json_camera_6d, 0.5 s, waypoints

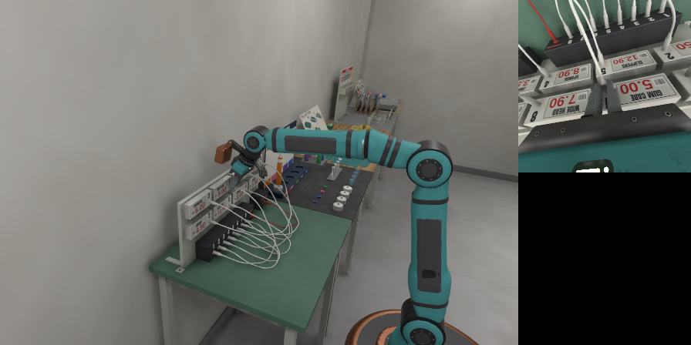R -98 50 1320, -42 75 51, -43 34 -84, 9. Base. Camera 795, 5 -92 -39
{"arm": {"position": [-0.098, 0.050, 1.320], "rotation": [0.800, 0.573, -0.178, -0.427, 0.336, -0.839], "gripper": 0.009}, "base": [0.000, 0.000, 0.000]}

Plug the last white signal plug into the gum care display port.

{"arm": {"position": [-0.105, 0.049, 1.323], "rotation": [0.795, 0.582, -0.171, -0.427, 0.336, -0.840], "gripper": 0.000}, "base": [0.000, 0.000, 0.000]}
